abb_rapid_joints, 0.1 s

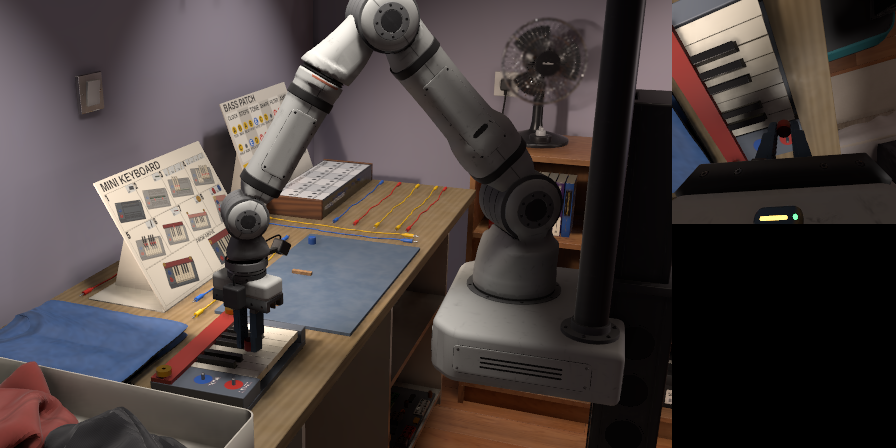R joints -33 34 115 0 31 -44, 461 259 96, 0 0 -100, -97 23 0, 18. Torso joints 518. Base. Camera -66 1389 718, 30 -90 -32, -95 -32 0
MoveAbsJ [-32.9,34.2,115.1,-0.1,30.8,-43.8], vmax, fine, tool0;
g_MoveTo 18.2;
Set_torso [518.2];
Set_base [0.0,0.0,0.0];

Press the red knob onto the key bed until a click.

MoveAbsJ [-37.2,37.5,109.0,0.2,33.4,-50.2], vmax, fine, tool0;
g_MoveTo 0.2;
Set_base [0.3,0.0,0.0];
